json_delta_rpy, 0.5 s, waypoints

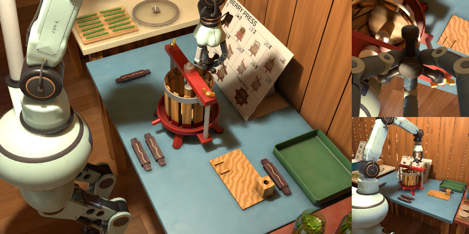R 450 -135 314, 2 1 -100, -13 -99 -1, 23, tips 0 -19 145, 17 10 145, -16 10 146. Base. Camera -53 -998 1136, 28 62 -73, 91 -42 -1

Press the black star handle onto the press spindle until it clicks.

{"arm": {"position": {"x": -40.2, "y": 52.3, "z": 6.1}, "rotation": {"roll": 0.3, "pitch": 0.2, "yaw": 6.2}, "grip": 0.06, "thumb": {"thumb_x": 0.0, "thumb_y": 27.2, "thumb_z": -16.3}, "index": {"index_x": -33.4, "index_y": -19.6, "index_z": -26.5}, "middle": {"middle_x": 33.4, "middle_y": -20.2, "middle_z": -26.5}}, "base": {"forward": 0.0, "left": -0.1, "turn_left": 0.0}}
